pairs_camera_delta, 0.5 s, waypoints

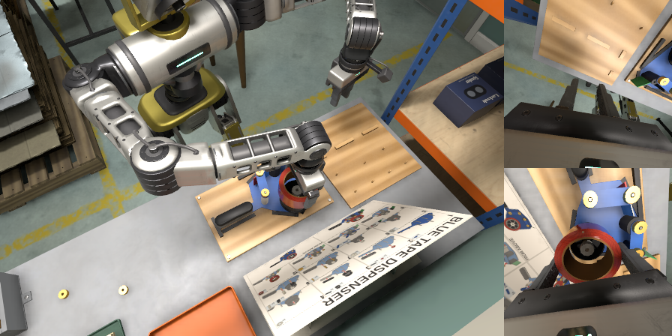R 119 44 762, 2 47 88, -36 -82 44, 102. L 246 -197 832, 3 46 89, -76 59 -28, 35. Base. Camera 1659, -3 -46 -89

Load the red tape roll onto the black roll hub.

R: position x=+0 y=+8 z=+8 grip=-8 | L: position x=+0 y=+0 z=+0 | base forward=+0 left=+0 turn_left=+0.0
